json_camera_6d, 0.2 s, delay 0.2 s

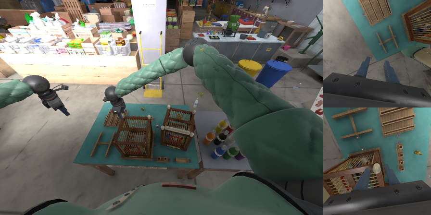R -294 52 801, -2 65 76, 4 -76 65, 42. L -599 26 674, 0 66 75, 74 51 -44, 40. Base. Head -7 49. Camera 1681, 1 -65 -76
{"right": {"position": [-0.294, 0.052, 0.801], "rotation": [-0.999, -0.038, 0.011, 0.036, -0.758, 0.651], "gripper": 0.042}, "left": {"position": [-0.599, 0.026, 0.674], "rotation": [0.675, -0.554, 0.488, 0.738, 0.511, -0.441], "gripper": 0.040}, "base": [0.000, 0.000, 0.000], "head": [-0.120, 0.849]}

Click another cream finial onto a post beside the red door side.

{"right": {"position": [-0.247, 0.015, 0.791], "rotation": [-0.977, -0.160, 0.138, 0.211, -0.723, 0.658], "gripper": 0.042}, "left": {"position": [-0.599, 0.026, 0.673], "rotation": [0.675, -0.553, 0.488, 0.738, 0.512, -0.440], "gripper": 0.040}, "base": [0.000, 0.000, 0.000], "head": [-0.117, 0.849]}
